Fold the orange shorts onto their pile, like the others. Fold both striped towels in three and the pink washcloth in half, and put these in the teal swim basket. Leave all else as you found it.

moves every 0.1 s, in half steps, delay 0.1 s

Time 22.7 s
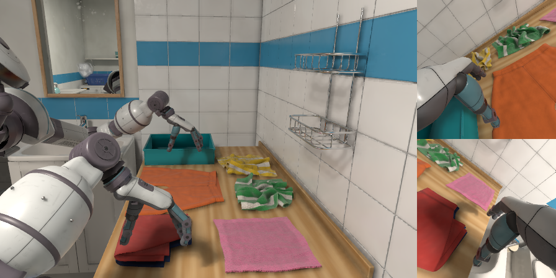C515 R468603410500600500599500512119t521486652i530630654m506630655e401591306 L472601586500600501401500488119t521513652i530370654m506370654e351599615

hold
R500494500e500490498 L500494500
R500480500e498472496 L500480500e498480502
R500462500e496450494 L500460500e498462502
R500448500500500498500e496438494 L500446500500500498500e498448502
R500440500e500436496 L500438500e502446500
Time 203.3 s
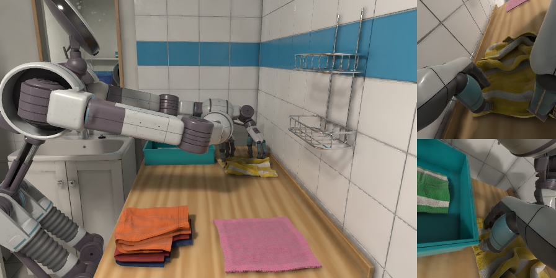C515 R525627632500600502544498590045t522523653i530589654m506587654e489560496 L565629638500600500443500582040t521475654i530415655m506415654e446559644

Rt500505500i500497501m500495500 L502514502t500493500i500506500m500505500
R502512500t500506500i500497501m500495500 Lt500495500i500506500m500505500
Ri500496500m500495500 L502512502t500495500i500506500m500505500
Rt500506500i500494500m500495500 Lt500499500i500507500m500505500
Rt500506500i500494500m500495500 Li500507499m500505500
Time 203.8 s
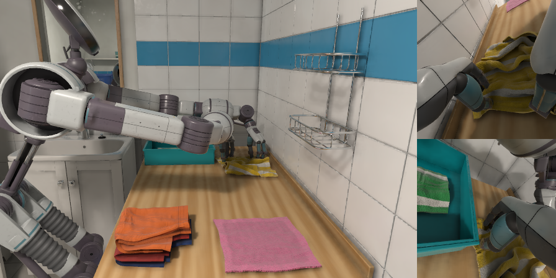C515 R524627632500600502544498590035t521527653i530585655m506579655e489560496 L566629638500600500443500582027t521470654i530423655m506422654e446559644

Rt500507500i500494500m500495500 Li500507499m500505500
Rt500507500i500494500m500495500 Li500507499m500505500
Rt500507500i500494500m500494500 Li500505500m500505500
Rt500508500i500494500m500494500 Li500505500m500505500
R502512500t500508499i500493499m500494499 Li500505500m500505500
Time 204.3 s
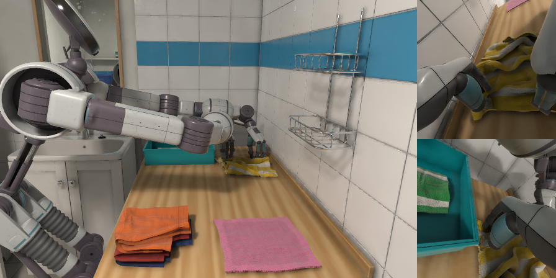C515 R525627632500600502544498590021t521533654i530577655m506573655e489560496 L566629638500600500443500582019t521470654i530432655m506430654e446559644

Rt500508499i500493499m500494499 Li500506499m500505500
Rt500508499i500493499m500494499 Li500505499m500505500
Ri500494500m500495500 Lt500495499m500502500
Rt501506500i500494500m500495500 Lt501486498i500505498m500501499
R500512500t501506500i500493499m500496500 Lt501476494i499511495m500504497
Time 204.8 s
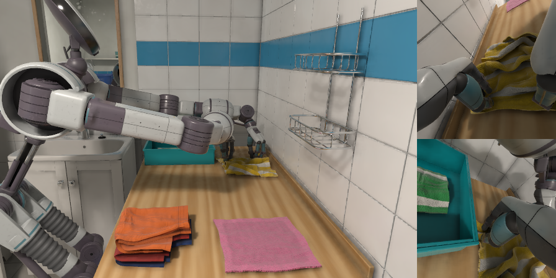C515 R525627632501600502544498590005t521542653i530570655m506565655e489560496 L566629638500600500443500582012t522470654i530438654m506437654e446559644

R500514500498500500500t501507500i500497499 L500510502t502469491i499516493m501507496
Rt501504499i500497499m500498499 L502510502
Rt501511497i499492498m501495498 L502510502m500505498
Rt502521493i499486495m501491496 Lt501477492m500506497
Rt503529489i499481492m501489494 Lt502482494i495508496m500506498
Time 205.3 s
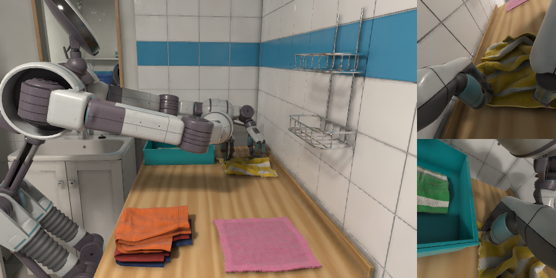C515 R525627632501600501544498590000t521545654i530565655m506563656e489560496 L565629638500600500443500582000t522454651i534446652m506440652e446559644

R500512500 Lm501506498
Lt502482494i495509496m501506498
Ri496491496 Li496511495m501506497
L502512502t504482494i496513494m500506497
hold
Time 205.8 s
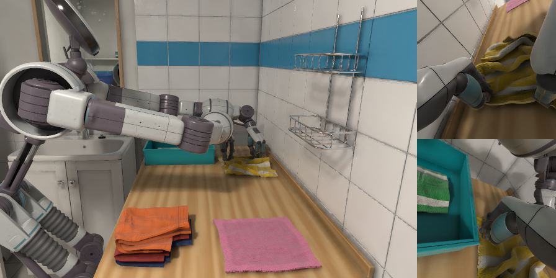C515 R525627632501600501544498590000t521549653i534556652m505563655e489560496 L566629638500600500443500582000t520452651i532443653m507442653e446559644

Ri496489495 Li496512494
Lt504481493i495510495
Ri497488494
Ri498486494 Li499512494
hold
